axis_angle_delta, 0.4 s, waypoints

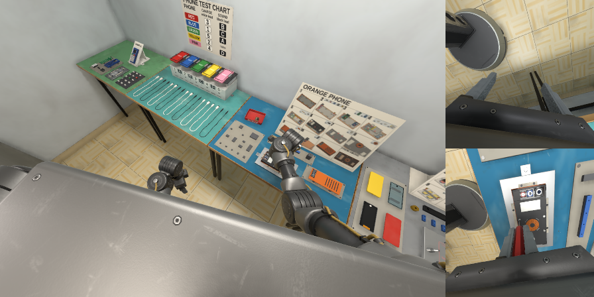R 547 -176 93, 0 -1 -100, 96 -27 0, 16. L 309 288 63, 0 0 -100, 80 60 0, 94. Base. Camera 115 18 842, 50 13 -86, 26 -97 0

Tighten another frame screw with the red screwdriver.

right position: 0.1 0.0 0.6; rotation: 0.01 0.00 1.00 28.4; gripper: 0.0
left position: 0.0 0.0 0.0
base: 0.0 0.0 0.0
